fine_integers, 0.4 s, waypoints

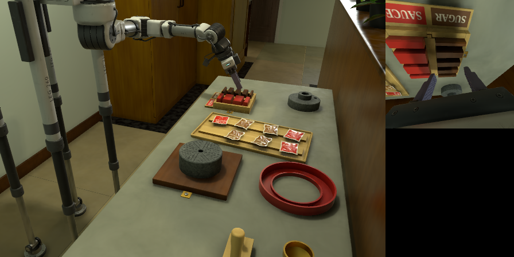R 662 326 77, 45 14 -88, -31 95 0, 67. Base. Camera 908 -909 522, -30 83 -47, 94 34 2
66171,32599,7714,-4167,26171,1012,6687,0,0,0

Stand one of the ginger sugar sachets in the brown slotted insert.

66958,31687,9205,-8343,25627,1947,5913,-24,-41,0
